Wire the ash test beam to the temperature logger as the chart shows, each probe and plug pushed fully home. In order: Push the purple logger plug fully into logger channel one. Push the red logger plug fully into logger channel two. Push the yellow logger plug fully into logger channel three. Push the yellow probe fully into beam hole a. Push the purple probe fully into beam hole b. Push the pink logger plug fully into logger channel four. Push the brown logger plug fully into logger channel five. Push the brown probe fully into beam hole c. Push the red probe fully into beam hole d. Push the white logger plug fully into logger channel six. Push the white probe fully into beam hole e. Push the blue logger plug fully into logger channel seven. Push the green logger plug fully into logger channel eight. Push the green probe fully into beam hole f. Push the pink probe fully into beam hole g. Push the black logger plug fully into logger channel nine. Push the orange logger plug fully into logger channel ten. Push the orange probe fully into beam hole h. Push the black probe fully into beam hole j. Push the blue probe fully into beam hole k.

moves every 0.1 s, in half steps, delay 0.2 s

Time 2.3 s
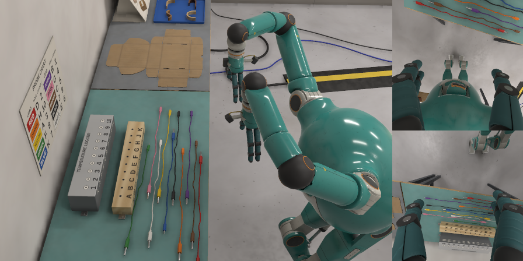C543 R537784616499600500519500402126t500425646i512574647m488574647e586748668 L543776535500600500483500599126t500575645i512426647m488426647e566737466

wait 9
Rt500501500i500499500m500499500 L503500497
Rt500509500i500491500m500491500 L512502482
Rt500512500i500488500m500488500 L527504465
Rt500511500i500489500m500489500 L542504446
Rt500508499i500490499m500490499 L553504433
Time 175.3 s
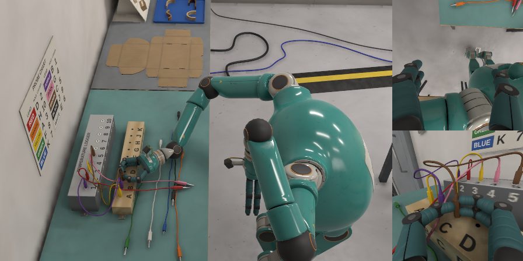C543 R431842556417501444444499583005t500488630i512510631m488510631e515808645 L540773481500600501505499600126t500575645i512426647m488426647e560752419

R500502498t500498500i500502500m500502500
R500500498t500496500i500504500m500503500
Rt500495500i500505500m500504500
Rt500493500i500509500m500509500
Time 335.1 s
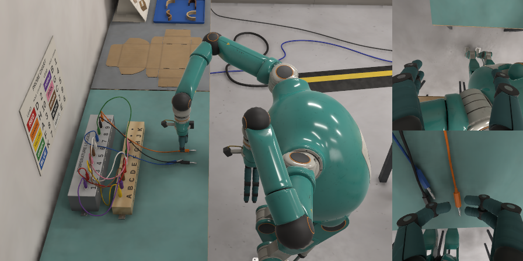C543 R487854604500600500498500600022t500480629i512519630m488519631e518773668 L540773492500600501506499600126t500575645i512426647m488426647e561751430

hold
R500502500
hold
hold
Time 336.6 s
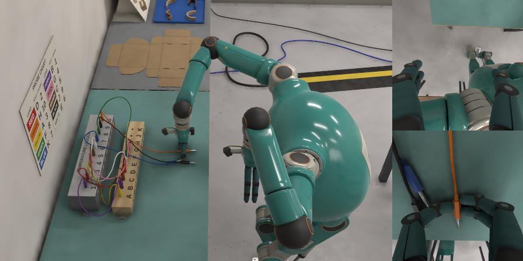C543 R488860604500600500495500600009t500485630i512512631m488512631e517774667 L540773492500600501506499600126t500575645i512426647m488426647e561752430

Ri500486493
Rt500517489i500485492m500485492
hold
Rt500518488i500485491
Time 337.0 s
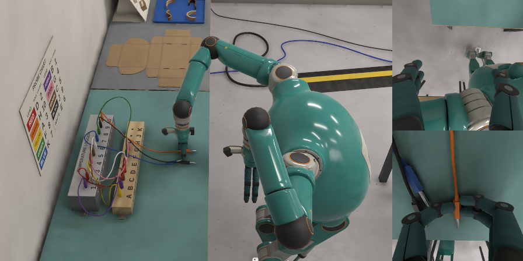C543 R488859604500600500495500600006t500488629i512510630m488510630e517774667 L540773492500600501506499600126t500575645i512426647m488426647e561752430

R500500500
R500492500
R498480501498498501500t500518487i500484490m500484490
R494458501495492503500
R489438502494484507500
R479422501488470514500
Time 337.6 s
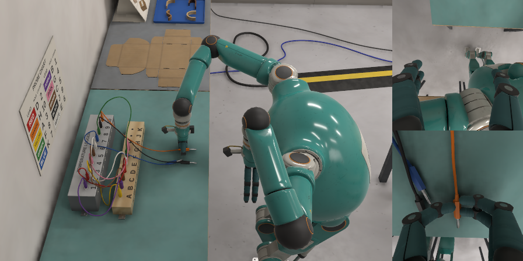C543 R487855604499600498492501600005t500488629i512511630m488510630e519772668 L540773492500600501506499600126t500575645i512426647m488426647e561752430

R467414498483458519500
R452416495480450524500
R438424491478446530500
R435432488479446534500e522490520
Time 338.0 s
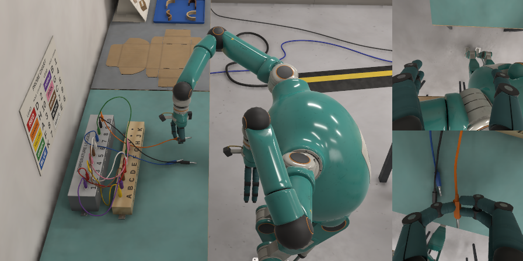C543 R480837603487598485463509592005t500488629i512511630m488510630e525766675 L540773492500600501506499600126t500575645i512426647m488426647e561752430

R433436486481448537500e519492517
R433438486482450541500
R434444490483454545500
R440450494480460549500
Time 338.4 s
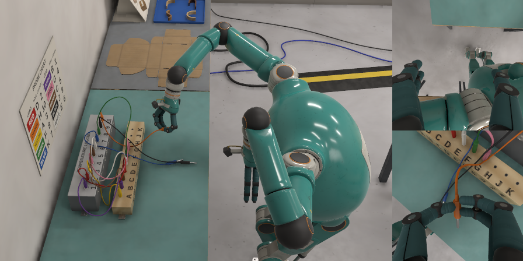C543 R465822600471589464428505570005t500488629i512511630m488510630e529765679 L540773492500600501506499600126t500575645i512426647m488426647e561752430

R446460503477466552500
R461484524473480551500
R475508545465496549500
R489532563459512542500
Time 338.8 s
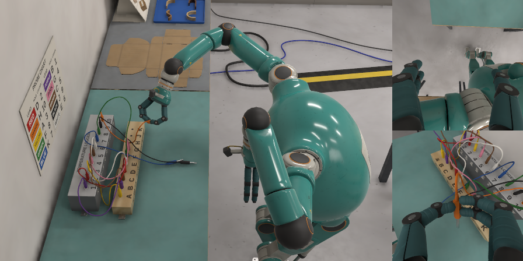C543 R453813601453567442416485551005t500488629i512511630m488510630e536770685 L540773492500600501506499600126t500575645i512426647m488426647e561752430

R496546567455524534500
R488550549450530529500
R474548522447530524500
R454542495452526519500
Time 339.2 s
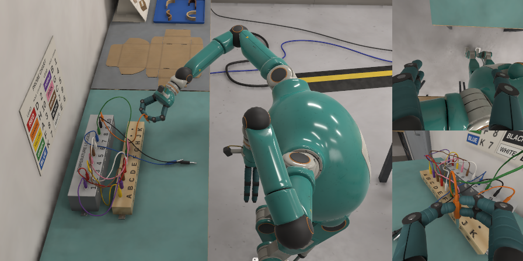C543 R450821613430530435429482568005t500488629i512510630m488510630e548779694 L540773492500600501506499600126t500575645i512426647m488426647e561752430

R445538474457522514500
R445530464471514509500
R451524465484508506500
R463518473493504502500
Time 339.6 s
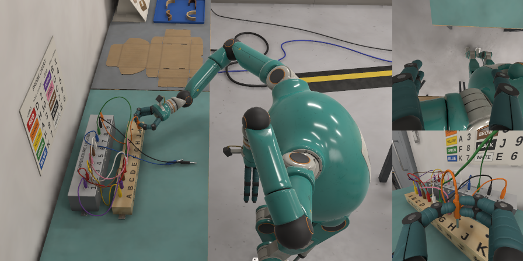C543 R439829609419503442442498581005t500488629i512510630m488510630e539795687 L540773492500600501506499600126t500575645i512426647m488426647e561752430

R478514482
R488506491
hold
hold
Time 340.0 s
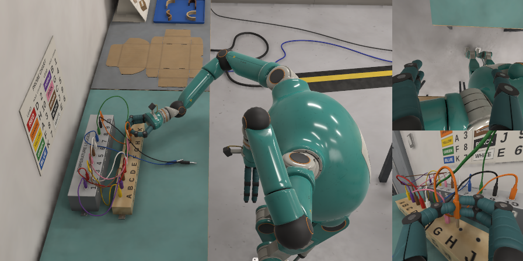C543 R433832605418500443443500582005t500488629i512510630m488510630e534800682 L540773492500600501506499600126t500575645i512426647m488426647e561752430

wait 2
R496502501502500500500
R493506502504500501500
R496508501
R498508501502500500500
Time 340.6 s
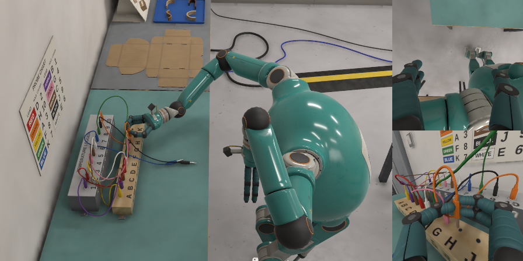C543 R433832605417501444444499583005t500488629i512510630m488510630e533800682 L540773492500600501506499600126t500575645i512426647m488426647e561752430

R498508501
R498510500
R500514500
R500518500
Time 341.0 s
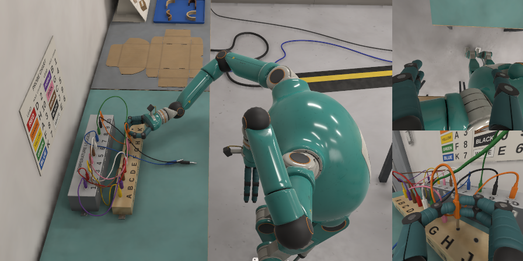C543 R432834606417501444444498583005t500488629i512510630m488510630e533802681 L540773492500600501506499600126t500575645i512426647m488426647e561752430

R500518500
R500518500
R500522500
R500528500
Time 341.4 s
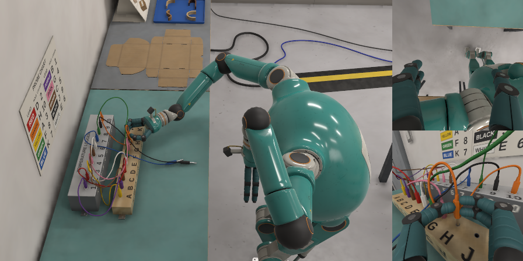C543 R432837606417501444444498583005t500488629i512510630m488510630e533804681 L540773492500600501506499600126t500575645i512426647m488426647e561752430

R500526500
R502530500
R502536500
R500538500
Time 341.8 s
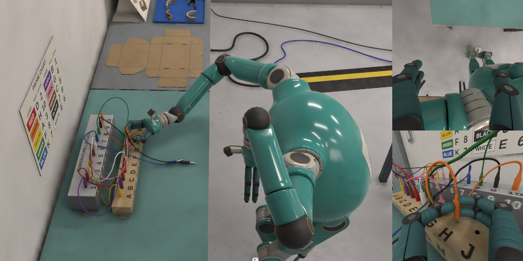C543 R432839606417500444444497583005t500488629i512510630m488510630e533805680 L541773492500600501506499600126t500575645i512426647m488426647e561752430

R500526500
R500524500
hold
hold
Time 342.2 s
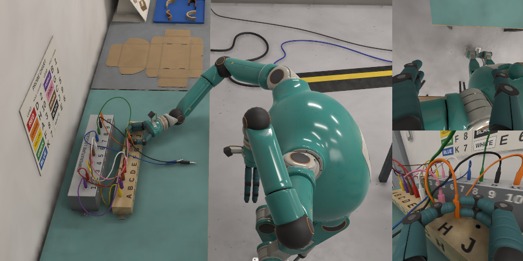C543 R432842606417499444444497583005t500488629i512510630m488510630e532807679 L541773492500600501506499600126t500575645i512426647m488426647e561752430

hold
hold
hold
hold
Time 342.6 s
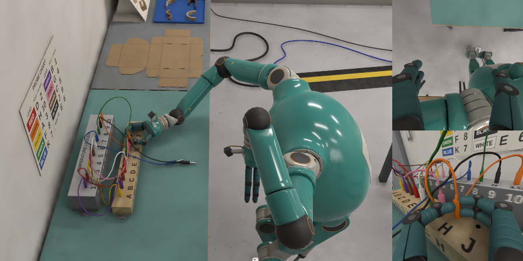C543 R432842606417499444444497583005t500488629i512510630m488510630e532807679 L541773492500600501506499600126t500575645i512426647m488426647e561752430

hold
R500516500t500511493i500491495m500491495
R500510500t500501500i500499500m500499500e498494500
R500504500t500499500i500501500m500501500e498492501
